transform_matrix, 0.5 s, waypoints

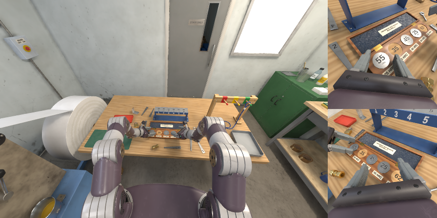R 579 -83 934, 60 55 -58, 68 -74 1, 84. L 601 132 886, 53 -60 -60, -75 -66 -1, 64. Base. Camera 27 3 1703, 73 3 -69, 4 -100 0
right matrix: 0.426 0.678 0.600 0.579 0.398 -0.735 0.548 -0.083 0.813 0.006 -0.583 0.934; gripper: 0.084
left matrix: 0.387 -0.754 0.532 0.601 -0.452 -0.657 -0.603 0.132 0.804 -0.007 -0.595 0.886; gripper: 0.064
base: 0.000 0.000 0.000

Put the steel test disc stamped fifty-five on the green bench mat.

right matrix: 0.426 0.678 0.600 0.579 0.398 -0.735 0.548 -0.083 0.813 0.005 -0.583 0.933
left matrix: 0.393 -0.750 0.531 0.601 -0.452 -0.661 -0.599 0.132 0.801 -0.005 -0.599 0.884; gripper: 0.024
